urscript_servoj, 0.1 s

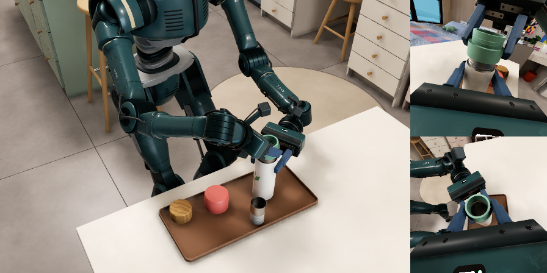R joints 55 22 -17 66 -102 98 -63, 591 -162 1002, 8 74 -66, 99 -10 0, 57. L joints 42 -13 -18 50 -98 55 -80, 591 -161 942, 22 -97 -12, -97 -23 0, 57. Torso joints 402. Camera 1087 -843 1754, -55 52 -66, 69 72 -1
servoj([0.9566, 0.3809, -0.3043, 1.1495, -1.7881, 1.7135, -1.0969]) # right
rq_move(124) # right
servoj([0.7358, -0.2260, -0.3220, 0.8777, -1.7111, 0.9685, -1.4017]) # left
rq_move(124) # left
set_torso([0.402])

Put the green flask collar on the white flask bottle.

servoj([0.9517, 0.3812, -0.3057, 1.1485, -1.7890, 1.7088, -1.1014]) # right
rq_move(147) # right
servoj([0.7358, -0.2259, -0.3218, 0.8777, -1.7115, 0.9687, -1.4003]) # left
rq_move(147) # left
